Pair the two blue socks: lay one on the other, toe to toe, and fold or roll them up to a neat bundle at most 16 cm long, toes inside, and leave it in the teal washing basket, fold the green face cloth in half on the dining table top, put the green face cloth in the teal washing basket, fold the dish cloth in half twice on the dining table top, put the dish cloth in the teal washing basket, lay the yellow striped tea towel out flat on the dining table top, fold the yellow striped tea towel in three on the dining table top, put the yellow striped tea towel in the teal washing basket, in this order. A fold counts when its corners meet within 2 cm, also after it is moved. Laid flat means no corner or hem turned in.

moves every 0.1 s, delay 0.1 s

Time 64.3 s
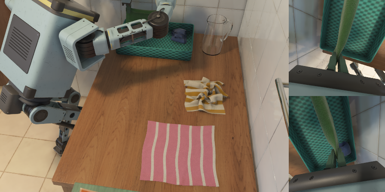C544 R529709634503598521517479596007e514675550 L476709642503598520483521404007e405657666

R503521516501499500500 L503521516501499500500
R504529523502499499500 L504529522502499500500
R505531524 L505531524
R503534519502500499500 L503534519502500499500
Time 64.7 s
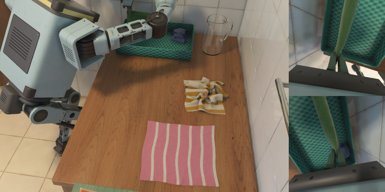C544 R531716641504597522517478596007e512679555 L477716648503598522483522404007e405661669

R502535511 L502535511e500515505
R499532493501499500500 L499532493501499499500e503511500
R496526476501499500500 L496526476
R494519464 L494519465501499500500
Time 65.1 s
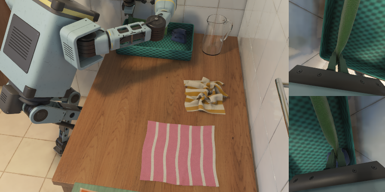C544 R531731645504597523516476596007e511686557 L478731652504597523483524404007e405668671

R494512462502500500500 L494512462502500500500
R494514464505500499500 L494514464504500499500
R494518467507500499500 L495518467507500499500
R495521473508499499500 L496522474508500499500
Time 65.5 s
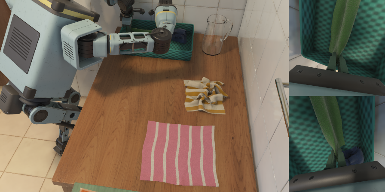C544 R529738631505596526517474595007e517691538 L475738638505597526483526405007e410671666

R497522481508499499500 L497523481508499499500e514506481
R498517489 L497517488505499499500e509503487
R499510494 L499510493502500499500
R499506496 L499506496
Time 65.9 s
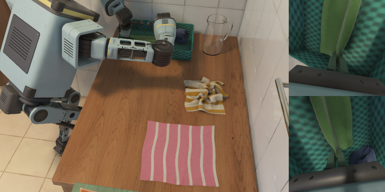C544 R527747620507593537515463592007e517696523 L473748627506593536485537408007e416674658

R500503497501501500513 L500503497500500500512
R499501495 L499500496
R499499494500500500528 L499498495500500500523
R499497494 L499496494
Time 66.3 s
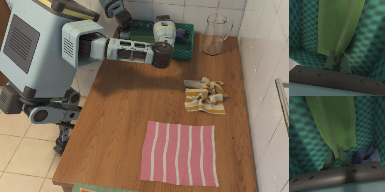C544 R527749618507593537516462591020e517697521 L473749625506593537484537408019e417675657

R499496494 L499496494
L499498496
hold
R500500500 L500500500
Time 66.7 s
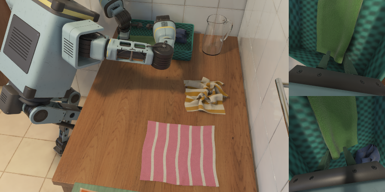C544 R526748616507593537516462591039e517696519 L473748623507593537484537408040e418674656

hold
R500498499 L500498499
R499489497497500501500 L500489497498500501500
R499478495494500501500 L499478496494500501500
R501466494490501501500 L500466499490501501500
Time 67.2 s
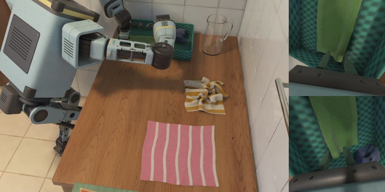C544 R526746615506593535516464592039e517695519 L472746622506593535484536408040e417673656

R502460496488503503508e502476520 L502460506488503503507e485485516
R506468505488509504500e500484513 L508469526488510504500e483491521
R511482514489515504513e499485538 L513482545490516504507e482501526
R513492520490518504500 L514492554491518504500e483507523
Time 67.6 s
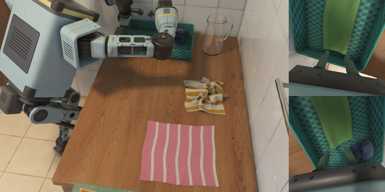C544 R527731614504598521524479595047e518687527 L474731627504598520476520405047e411668663

R513493521492517502505 L514494556492517503505
R512496518492516502500 L514496552493516503500
R511496517493515502500 L512496547494515503500
R508497514495511502500 L509497538495512502500
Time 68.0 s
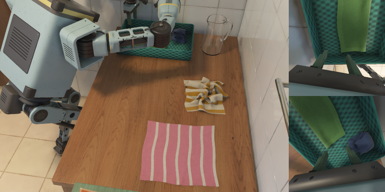C544 R533728622502600506548494587057e516683545 L480728650502600506452506413057e406672671

R506498509497508501500 L507498527496509501500
R503498505498504500500 L504499513
R501499501499501500503 L501499504500501500503
L500500500
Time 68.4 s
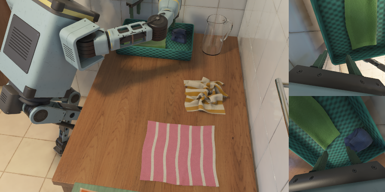C544 R536727627500600500560500580057e513681554 L483727663500600499441499420057e407675671

hold
hold
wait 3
L501499499
hold
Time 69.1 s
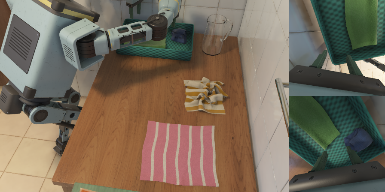C544 R536727627500600500559500580060e513681554 L483727663500600500441500420060e407675671

hold
hold
B499499496
B498495486
B496490472
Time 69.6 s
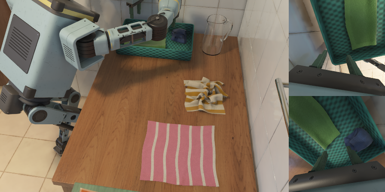C544 R536727626500600500560500580060e513681553 L484727662500600499440500420060e407674670

B493486458
L501500498 B491482447
B489479438
B488478432
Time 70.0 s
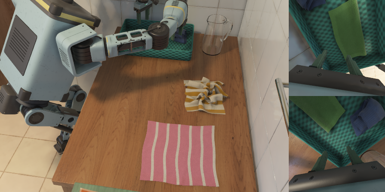C544 R545727600500600500569500572060e513681531 L498727642500600499431499427060e423674659

B488477429
B488477429
B489478433
B490480440
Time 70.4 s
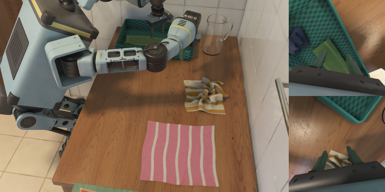C544 R554727552500600500583500556060e508681491 L517727603500600500417499444060e447674636

B492483450
B494488461
B496492475
B498496489
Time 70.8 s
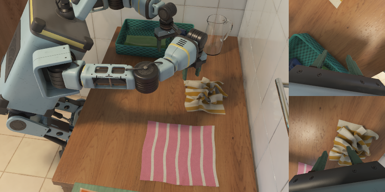C544 R554727515500600500591500542060e499681462 L525727571500600500409500458060e462674615

B501497492
B503493482
B505486467
B507480453
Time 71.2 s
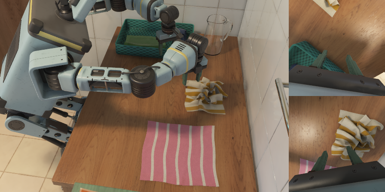C544 R553726506500600499592500538060e496681455 L528727564500600499408500462060e466674609

B509475442
B510472435
B510471430
B510470429
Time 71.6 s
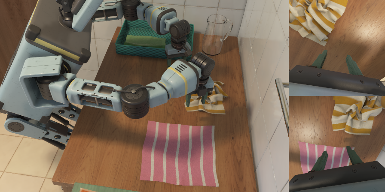C544 R553727467500600500598500522060e488681427 L538727528500600500402500478060e485674584

B509471431
B509473436
B508477444
B506482456
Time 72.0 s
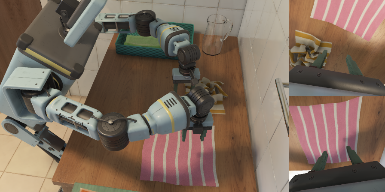C544 R545727425500600500600500503060e472681394 L541727488499600500400499497060e501674549

B504487469
B503493482
hold
hold
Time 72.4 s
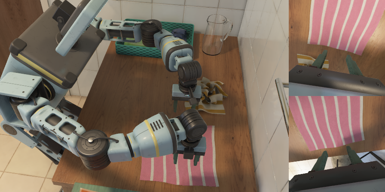C544 R535727397500600500600500490060e461681380 L539727460500600500400500510060e506674530

hold
hold
hold
hold
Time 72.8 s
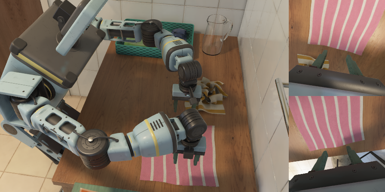C544 R535727398500600500600500491060e461681380 L539727461500600500400500509060e506674531

hold
R499509500 L500510500
R498520499500501500500 L500521499
R498530498 L500531499500501500500
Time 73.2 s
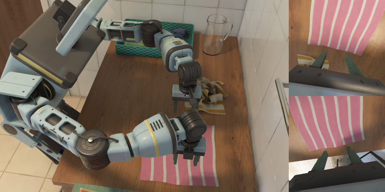C544 R535727398500600500600500490060e461682380 L539727461500600500400500509060e506675531

R498534498500501500500 L499535498
R497531498 L499533499500501500500
R497523499 L499525499
R498513500 L500513499
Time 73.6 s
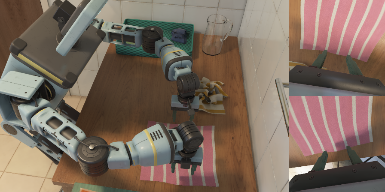C544 R534742397500600500599500489060e460688379 L539742460499600500401500511060e507683531

R500504500
hold
hold
hold
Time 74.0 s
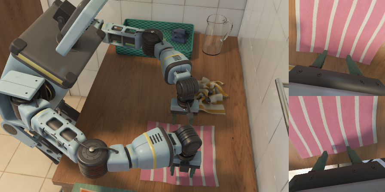C544 R534745397500600500599500489060e459690378 L539746460500600500401500511060e507685530

hold
L500500501
hold
L500500501
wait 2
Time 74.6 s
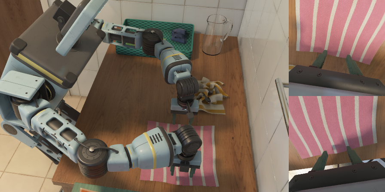C544 R534745397500600500599500489060e459690378 L539746460500600500401500511060e507685531

hold
R499510503 L499510505e502501504
R498520505 L498521509
R498524504 L500524508
R499520502500500500485 L500520503500500500484
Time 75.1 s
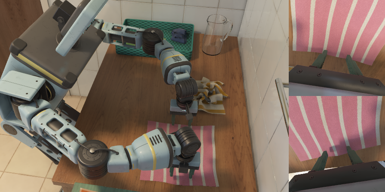C544 R533748398500600500599500489060e459692379 L538749462500600500401500511060e507687533

R499512500 L499512500
R498506499500500500490 L498505500501501500490
R498506499500500501490 L499505501501500500490
R498506499500500501490 L498505500500500500490
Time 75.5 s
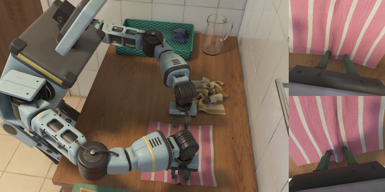C544 R533753399501600500599499489044e459694378 L538754463500600500401500511044e507689533

R498506500500500501490 L498505500500500501490
R497506500500500501490 L499505501500500500490
R498506499500500501490 L499505501500500500490
R498506499500500501490 L499505501501500500490
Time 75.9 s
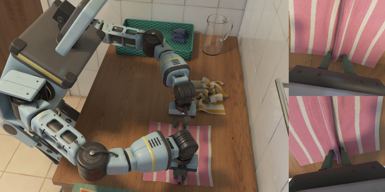C544 R532753399501600500599499489024e458694378 L538754463500600500401500511030e508689534

R498506499500501501491 L500505500501500500490
R499506499500501501493 L500505500500500501490
L500505500500500501492
L500505501500500500493
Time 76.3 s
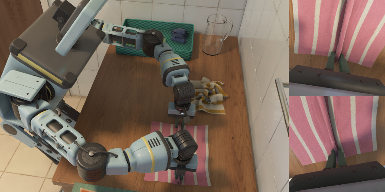C544 R532753399501600500599499488008e458694378 L537754463500600500401500511014e508689534

L500505500500500500495
hold
hold
hold
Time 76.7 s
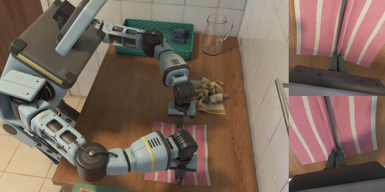C544 R532753399500600500599500488008e458694378 L537754463500600499401500511002e508689534

R500498499 L501497500
R500489499 L501487500
R501473499 L501472500
R501460500 L501460501e501477500
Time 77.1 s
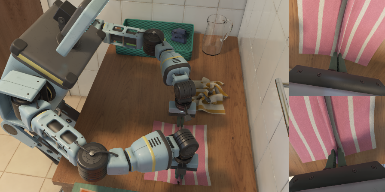C544 R532752399500600500599500488008e458693378 L537752463500600500401500511002e508688534

R501454500 L501453501e500473499
R502453502 L502451502e499473500
R505455510 L504454510e500475506
R507459520 L506458520
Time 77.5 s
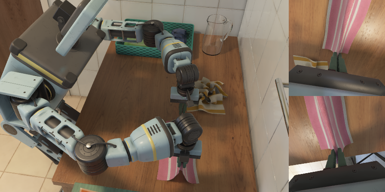C544 R533730399500600500599500488008e459684378 L538730464500600500401500511002e508677535

R508468532500499500500 L509467532
R510478539 L510478539
R509486535 L509486536
R505492527 L505492527
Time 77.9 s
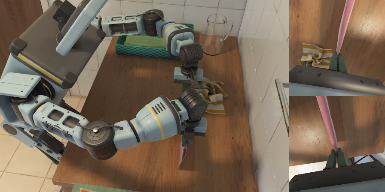C544 R537717414500600500599500489008e465677386 L542717478500600499401500511002e509670546

R496505515 L496505514e500499517
R487519505 L487519506501500500500
R478526501 L478526502501500499500
R471526502500500499500 L472526502500500499500
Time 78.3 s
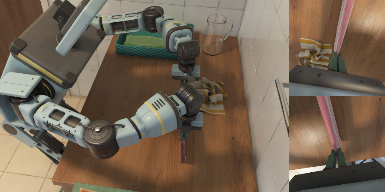C544 R535720420500600500599500489008e466678388 L540720484500600500401500511002e509670555

R466520504500500497500 L467521504499500498500
R463515504500500496500 L464515504499500496500
R464515504499500493500e476506473 L464515504500500493500e498501514
R466518503499500491500 L466518504500500491500e499500509
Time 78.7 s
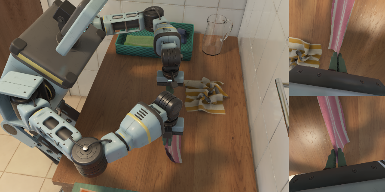C544 R519730421506600499599494489008e457684376 L524730486506600499401506511002e509675562

R469523503499500489500 L470522503499500489500e499503507
R472526503499500487500e474514479 L472526503498500487500e499507502
R473526503499500486500 L473527503498500485500e501506495
R471528503499500487500 L473528504499500485500
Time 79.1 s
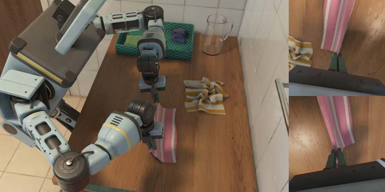C544 R505740423524597497596475489008e446688365 L511741487524597497404524511002e509676565

R473520503499500488500 L474520502499500488500
R474518503499500491500 L475519503499500492500
R483512502500500495500 L483512502499500495500
R491507501500500498500 L490507501500500497500
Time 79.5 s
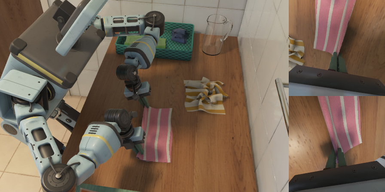C544 R494749424540592495591460490008e436695359 L499749489540592495409540510002e510680560

R495504501 L495504501
R496502501499500499512 L497502501500500499517
R495500500 L496499501
R494498500500500500532 L494498501500500500528
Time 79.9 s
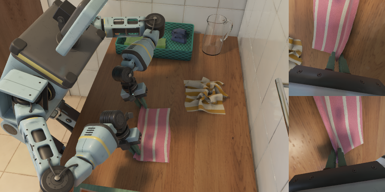C544 R492750425542591495590458490015e434697359 L497751489542591495410542510018e510682558

R493497500 L493497500
R494496501 L494497500
L496498500
R499499500 L499499500
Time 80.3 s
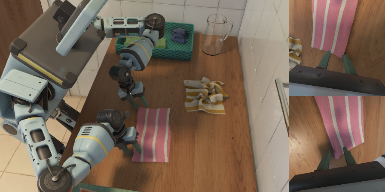C544 R489749425542591495590458490040e433696358 L494749489542591495410542510040e510682557

hold
hold
R496490501501500505500 L496490501501500505500
R491481502502501510504 L492480500502501510503
R491479506503507510500 L497479495503507513500
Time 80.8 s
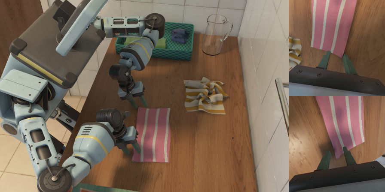C544 R488747425539592496591461489040e433695358 L493748489539592496409539511040e510681557

R493483510506515508509e513490506 L505485489504515514507
R498491513508523503500e513496507 L512492485506524512500
R502498514509528499507e512504507 L516499483506530509507
R503502515509530497500e514508510 L518503481506532508500
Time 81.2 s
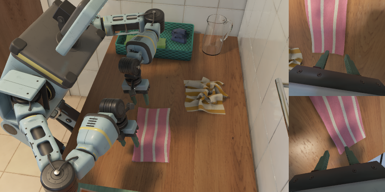C544 R485740429528596497590472467050e438691360 L495741485520598496408520533049e510677560

R504503517509531496503 L520504480506533507503
R506503519509532496500 L521504477505533507500
R507503521510532496500 L520504475503533508500
R508504524511531495500 L518505472501533508500e499506474
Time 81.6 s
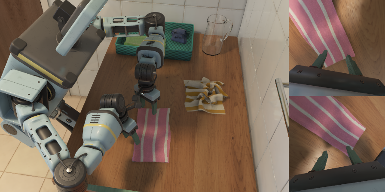C544 R487741436532595496563476426060e445696366 L504742476506600498433506574059e510679553

R509504526511530495500 L517505470499533507500
R510503527511531496500 L517504469499533508500
R510503527511530496500 L516505469499532508500
R509503524510526496500e517513523 L514504472498529507500
